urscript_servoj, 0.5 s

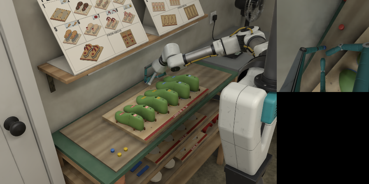R joints 81 60 -102 92 48 -39 -125, 766 -403 22, 63 1 -77, -77 -1 -63, 9, tips 0 -1 200, 14 8 146, -14 8 146. Torso joints 318. Base. Camera -148 606 785, 59 -61 -53, -74 -67 -5
servoj([1.4122, 1.0550, -1.7731, 1.6141, 0.8371, -0.6755, -2.1799])
rq_move(242)
set_thumb([0.000, -0.001, 0.200])
set_index([0.014, 0.008, 0.146])
set_middle([-0.014, 0.008, 0.146])
set_torso([0.318])
set_base([0.000, 0.000, 0.0000])

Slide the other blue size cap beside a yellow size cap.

servoj([1.3805, 0.9801, -1.7511, 1.6513, 0.7220, -0.7539, -2.0448])
set_thumb([0.000, 0.001, 0.200])
